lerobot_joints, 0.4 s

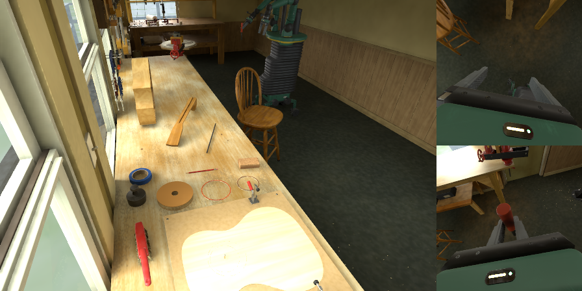R joints 20 -9 16 140 49 6 -50, 490 -204 308, 71 0 -71, 0 -100 0, 25. L joints 92 20 85 106 -21 58 -2, 464 332 333, 25 0 -97, 0 -100 0, 110. Torso joints 716. Base. Camera 1813 3246 895, -23 -81 -55, -96 28 0
{"right_j1.pos": 19.7, "right_j2.pos": -9.4, "right_j3.pos": 16.0, "right_j4.pos": 139.8, "right_j5.pos": 49.4, "right_j6.pos": 6.2, "right_j7.pos": -50.3, "right_grip.pos": 22, "left_j1.pos": 92.4, "left_j2.pos": 20.3, "left_j3.pos": 85.0, "left_j4.pos": 106.2, "left_j5.pos": -20.7, "left_j6.pos": 58.3, "left_j7.pos": -1.6, "left_grip.pos": 100, "t1.pos": 716.2, "forward.pos": 0.0, "left.pos": 0.0, "turn_left.pos": 0.0}

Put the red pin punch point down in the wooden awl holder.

{"right_j1.pos": 19.5, "right_j2.pos": -9.5, "right_j3.pos": 15.7, "right_j4.pos": 139.9, "right_j5.pos": 49.6, "right_j6.pos": 6.2, "right_j7.pos": -50.5, "right_grip.pos": 0, "left_j1.pos": 92.6, "left_j2.pos": 20.1, "left_j3.pos": 85.2, "left_j4.pos": 106.3, "left_j5.pos": -20.7, "left_j6.pos": 58.2, "left_j7.pos": -1.6, "left_grip.pos": 100, "t1.pos": 716.3, "forward.pos": 4.4, "left.pos": -92.9, "turn_left.pos": -0.1}
